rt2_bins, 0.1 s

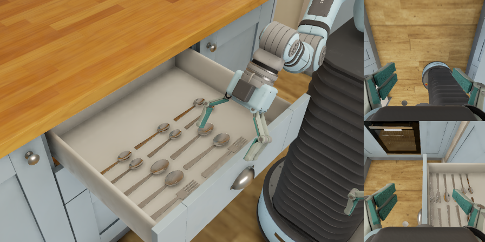R 632 -114 242, 62 0 -79, 0 -100 0, 120. L 552 213 177, 0 0 -100, 0 -100 0, 120. Camera 1106 193 847, -53 -48 -70, -68 73 2

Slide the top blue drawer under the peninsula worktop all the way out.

1 128 128 128 128 128 128 0 128 128 128 128 128 128 0
